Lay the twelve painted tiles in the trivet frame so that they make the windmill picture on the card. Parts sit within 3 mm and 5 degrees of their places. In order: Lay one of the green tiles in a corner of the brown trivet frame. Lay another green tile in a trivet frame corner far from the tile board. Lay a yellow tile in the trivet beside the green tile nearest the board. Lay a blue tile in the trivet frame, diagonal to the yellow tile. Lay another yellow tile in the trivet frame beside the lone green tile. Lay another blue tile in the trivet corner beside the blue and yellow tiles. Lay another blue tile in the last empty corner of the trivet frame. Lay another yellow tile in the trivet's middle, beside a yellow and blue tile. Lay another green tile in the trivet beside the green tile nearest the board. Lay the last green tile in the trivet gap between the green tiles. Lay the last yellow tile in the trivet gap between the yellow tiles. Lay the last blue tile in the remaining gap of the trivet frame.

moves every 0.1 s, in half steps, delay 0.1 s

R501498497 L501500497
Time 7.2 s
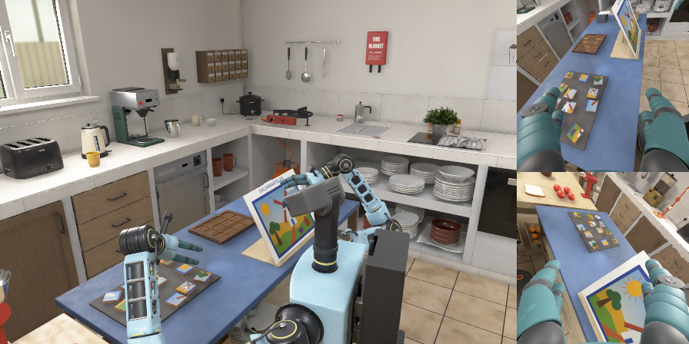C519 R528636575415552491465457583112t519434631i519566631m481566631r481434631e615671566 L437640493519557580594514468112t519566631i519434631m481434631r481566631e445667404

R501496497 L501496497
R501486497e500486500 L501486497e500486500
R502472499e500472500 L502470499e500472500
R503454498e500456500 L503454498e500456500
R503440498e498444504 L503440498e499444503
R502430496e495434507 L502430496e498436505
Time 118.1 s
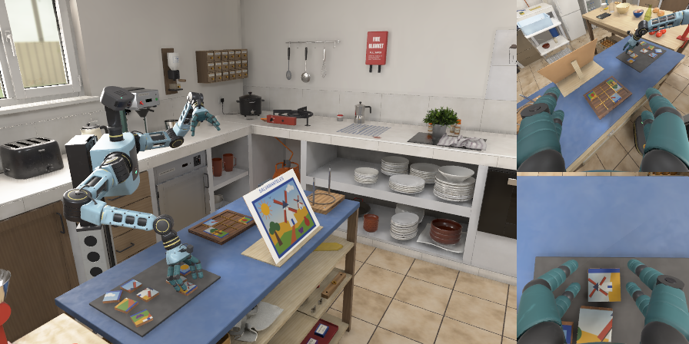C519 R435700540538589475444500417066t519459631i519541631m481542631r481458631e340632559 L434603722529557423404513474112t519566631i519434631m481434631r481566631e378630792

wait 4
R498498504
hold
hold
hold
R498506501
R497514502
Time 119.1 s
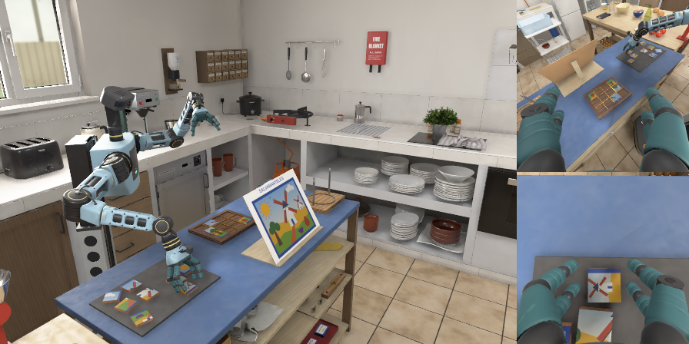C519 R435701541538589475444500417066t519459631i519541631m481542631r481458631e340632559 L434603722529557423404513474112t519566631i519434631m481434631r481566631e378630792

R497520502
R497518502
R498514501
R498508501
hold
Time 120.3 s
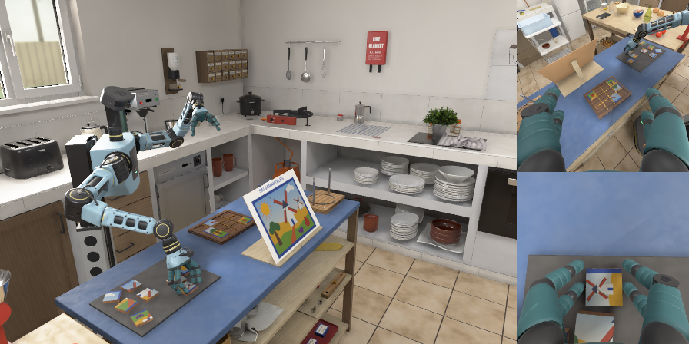C519 R434704541538589475444500417047t519469631i519532631m481535631r481465631e341631559 L434603722529557423404514474112t519566631i519434631m481434631r481566631e378630792

Rt500501500i500498500m500498500r500503500
Rt500501499i500495499m500493499r500508499
R500496500t500502498i500492497m500487498r500513497
R500490500t500505498i500490497m500486497r500514497
R498482501i500493498
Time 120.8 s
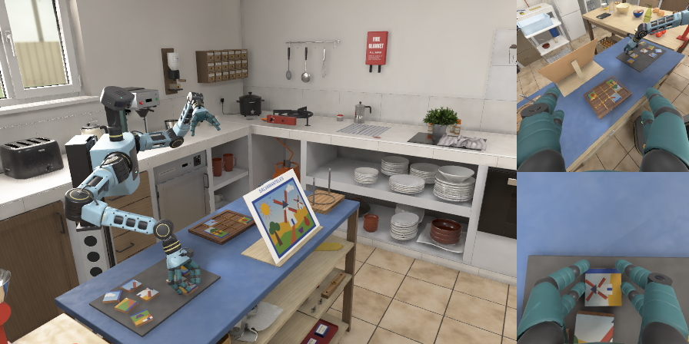C519 R435704540538589475444500417028t519477630i519521629m481534631r481467631e341631559 L434603722529557423404513474112t519566631i519434631m481434631r481566631e378630792

R498476501
R497474502
R497476502
hold
R498490501
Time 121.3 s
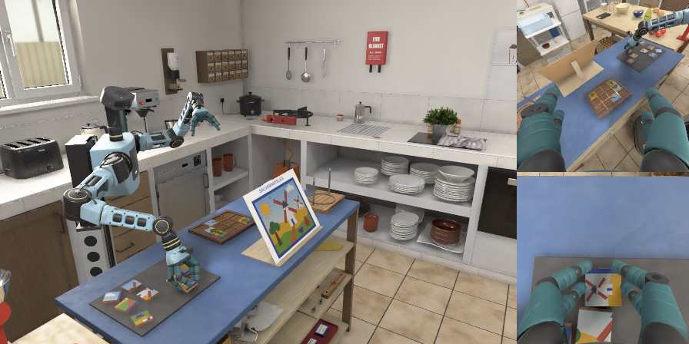C519 R435700540538589475444500417023t519478629i519518629m481533631r481467631e340631559 L434603722529557423404514474112t519566631i519434631m481434631r481566631e378630792

hold
hold
hold
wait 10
R502486515498496501500
R507476533497490499500e498506501
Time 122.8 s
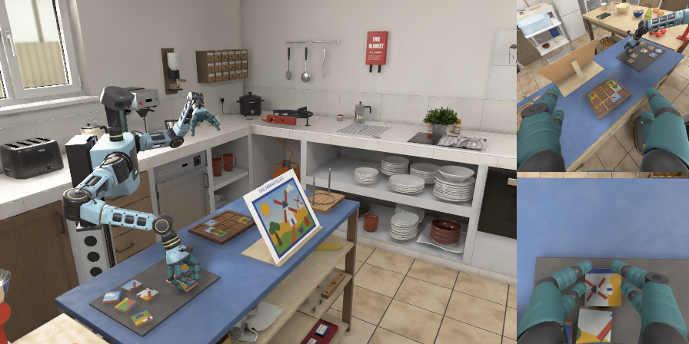C519 R435699540538589475444500417023t519478629i519518629m481533631r481467631e340631559 L434603722529558423404513474112t519566631i519434631m481434631r481566631e378630792

R516468565497480499500e500504500
R523468593498472497500e504504500
R528472618498466497500e517496497
R534476633497462495500e528494496
R535480639497458495500e536494495
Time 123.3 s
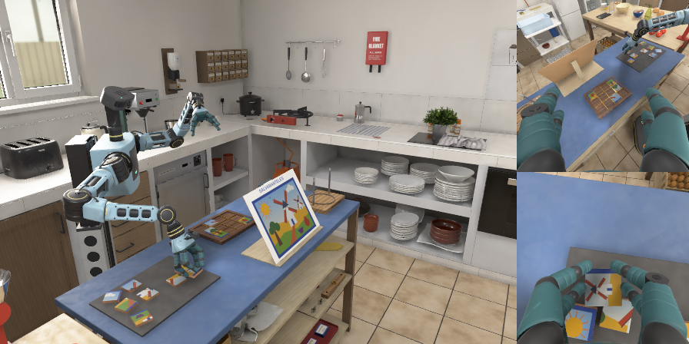C519 R439694555543588479457499409023t519478629i519518629m481533631r481467631e340632559 L434603722529558423404513474112t519566631i519434631m481434631r481566631e378630792

R534484641497458495500
R534486641497456495500
R533488642497456495500
R534490644499456494500
R534492644499458494500
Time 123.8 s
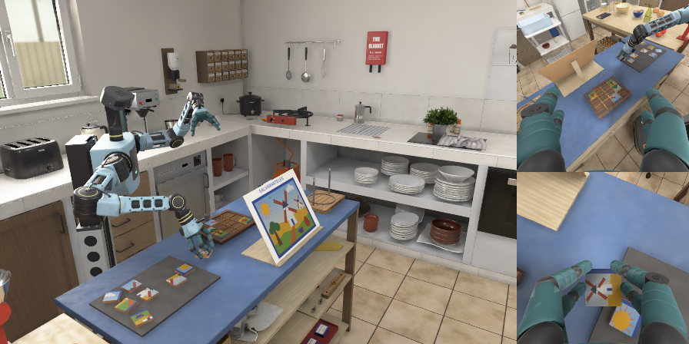C519 R447691586551586491488497401023t519478629i519518629m481533631r481467631e352629558 L434603722529558424404514474112t519566631i519434631m481434631r481566631e378630792

R534494644499458494500
R533494642499456494500
R533496642501456493500
R533496642501456493500
R533496642502456495500
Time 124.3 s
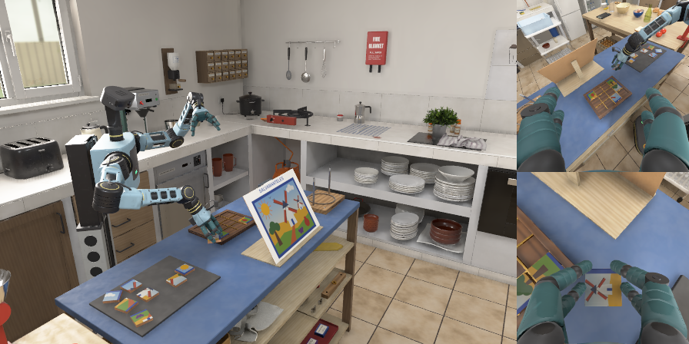C519 R455690614555584506517496402023t519478629i519518629m481533631r481467631e370625561 L434603722529558424404514474112t519566631i519434631m481434631r481566631e378630792

R533498642502456495500e606478545 Le502500499
R533498642503456494500e603476552
R534500641502458492500
R533500640502456492500
R534502641502456492500
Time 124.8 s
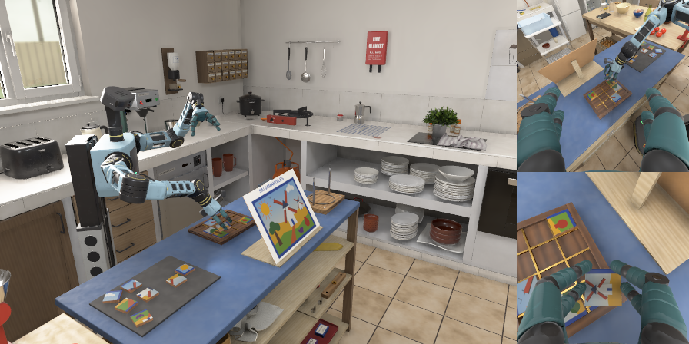C519 R461691640554582521542495409023t519478629i519518629m481533631r481467631e387621568 L434603722529558424404513474112t519566631i519434631m481434631r481566631e378630792

R533504642503456494500
R533506642503456494500e585496590
R533508640503458494500e577496594
R532512634505458493500e569498597
R526514611503464494500e553508581
